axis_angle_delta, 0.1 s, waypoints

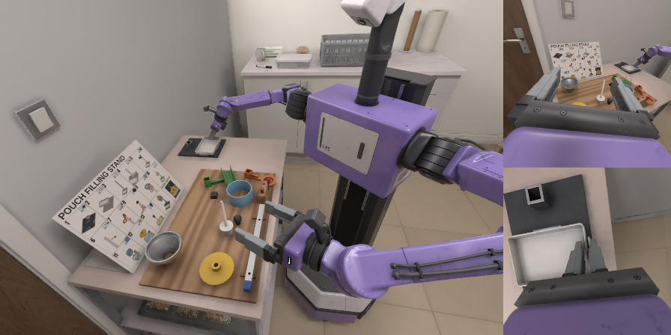R 237 -732 34, 34 -37 -87, -74 -68 0, 14. L 546 80 306, 27 -96 -7, -96 -26 -14, 94. Base. Camera 733 351 710, -45 -65 -62, -79 61 -6

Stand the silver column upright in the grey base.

right position: -0.2 0.1 0.6; rotation: 0.88 0.47 -0.09 0.2
left position: 0.0 0.1 0.0
